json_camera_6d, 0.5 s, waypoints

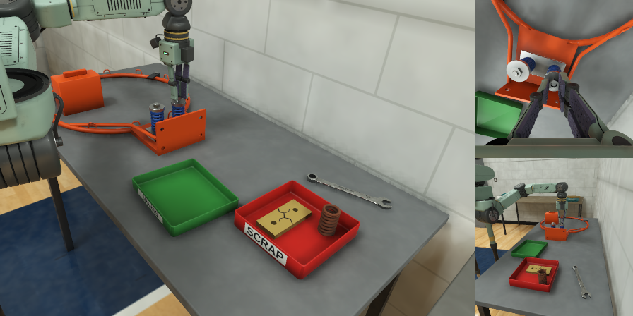R -169 -186 1015, -7 84 54, 52 -43 74, 16. Base. Camera 536, 7 -84 -54
{"arm": {"position": [-0.169, -0.186, 1.015], "rotation": [-0.851, -0.330, 0.409, 0.521, -0.430, 0.737], "gripper": 0.016}, "base": [0.000, 0.000, 0.000]}

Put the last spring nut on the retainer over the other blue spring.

{"arm": {"position": [-0.169, -0.185, 1.015], "rotation": [0.068, -0.534, 0.843, 0.995, 0.095, -0.020], "gripper": 0.011}, "base": [0.000, 0.000, 0.000]}
